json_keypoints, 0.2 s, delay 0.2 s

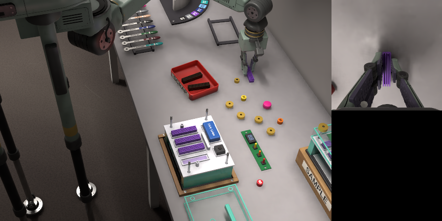R 745 -62 24, 0 0 -100, 99 -13 0, 15. Base. Camera 110 -1181 1135, 20 66 -73, 96 -28 0
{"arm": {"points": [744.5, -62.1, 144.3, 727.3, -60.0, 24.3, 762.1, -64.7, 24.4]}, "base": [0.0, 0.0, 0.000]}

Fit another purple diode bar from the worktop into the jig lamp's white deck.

{"arm": {"points": [744.4, -62.3, 178.7, 729.8, -60.5, 58.7, 759.4, -64.6, 58.8]}}
